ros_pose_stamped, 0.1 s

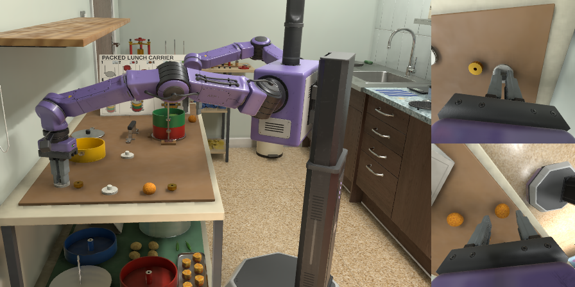R 519 -161 64, 0 1 -100, -100 1 0, 54. L 553 605 30, 0 0 -100, 97 26 0, 13. Base. Camera -304 1433 536, 38 -86 -33, -91 -41 2
right_pose: {position: {x: 0.5189, y: -0.1608, z: 0.0638}, orientation: {x: -0.703, y: 0.711, z: 0.001, w: 0.004}}
right_gripper: {position: 0.0544}
left_pose: {position: {x: 0.5533, y: 0.6046, z: 0.0301}, orientation: {x: -0.609, y: -0.793, z: 0.001, w: 0.001}}
left_gripper: {position: 0.0127}
base: {forward: 0.0000, left: 0.0000, turn_left: 0.000}

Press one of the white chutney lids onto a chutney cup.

right_pose: {position: {x: 0.5186, y: -0.1602, z: 0.0642}, orientation: {x: -0.703, y: 0.711, z: 0.001, w: 0.005}}
left_pose: {position: {x: 0.5531, y: 0.6048, z: 0.0299}, orientation: {x: -0.609, y: -0.793, z: 0.000, w: 0.000}}
left_gripper: {position: 0.0000}
